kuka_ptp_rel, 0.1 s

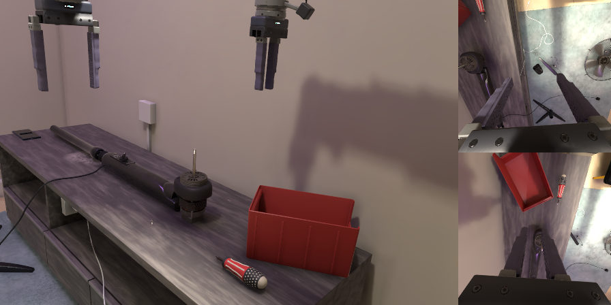R joints 2 94 94 0 -90 -2, 638 -190 389, 0 0 -100, 0 100 0, 24. L joints 0 162 180 0 -90 0, 793 170 389, 0 0 -100, 0 100 0, 80. Torso joints 578. Camera 133 440 493, 65 -69 -32, -71 -70 6

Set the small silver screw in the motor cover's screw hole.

R: PTP_REL {A1 -1.27, A2 9.6, A3 9.6, A4 0.00, A5 0.01, A6 1.27}
